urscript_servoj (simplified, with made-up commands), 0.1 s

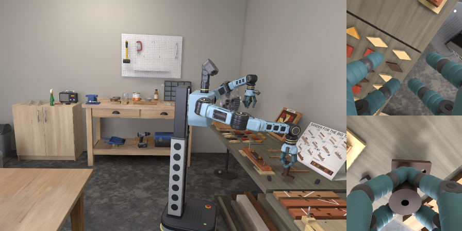R joints 81 38 -87 56 -94 84 -134, 601 -320 100, 1 0 -100, 88 -48 1, 0, tips 20 0 129, 19 6 131, -19 2 129, -19 -4 130. L joints 121 63 -92 113 114 -107 100, 394 250 347, 0 -1 -100, -69 -73 0, 48, tips 19 32 131, 19 -32 131, -19 -13 131, -19 12 131. Torso joints 680. Base. Camera 236 -1767 660, -22 95 -21, 97 23 4
right: servoj([1.4205, 0.6696, -1.5165, 0.9746, -1.6492, 1.4635, -2.3365])
right: rq_move(255)
right: set_thumb([0.020, 0.000, 0.129])
right: set_index([0.019, 0.006, 0.131])
right: set_middle([-0.019, 0.002, 0.129])
right: set_ring([-0.019, -0.004, 0.130])
left: servoj([2.1205, 1.0956, -1.6104, 1.9725, 1.9900, -1.8712, 1.7527])
left: rq_move(146)
left: set_thumb([0.019, 0.032, 0.131])
left: set_index([0.019, -0.032, 0.131])
left: set_middle([-0.019, -0.013, 0.131])
left: set_ring([-0.019, 0.012, 0.131])
set_torso([0.680])
set_base([0.000, 0.000, 0.0000])

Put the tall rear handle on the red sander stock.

right: servoj([1.5074, 0.7247, -1.4932, 1.1535, -1.6321, 1.5764, -2.1886])
right: set_thumb([0.018, 0.011, 0.123])
right: set_index([0.019, -0.015, 0.119])
right: set_middle([-0.019, -0.014, 0.119])
right: set_ring([-0.019, 0.015, 0.119])
left: servoj([2.1209, 1.0967, -1.6101, 1.9737, 1.9902, -1.8713, 1.7529])
left: rq_move(145)
left: set_ring([-0.019, 0.013, 0.130])
set_base([0.000, 0.000, 0.0004])
